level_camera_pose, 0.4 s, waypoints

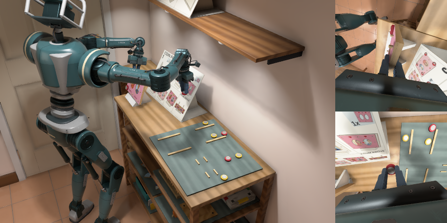R 80 868 1507, 8 100 3, 60 -2 -80, 21. L -216 929 1808, -18 93 -32, 85 31 42, 12. Base. Camera 1879, -1 55 83, 100 1 0
R520717627508600503560498420021 L446732702482593468585531542012 B500500500

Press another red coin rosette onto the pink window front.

R496712639516599506559496420000 L446734702482593468585531542000
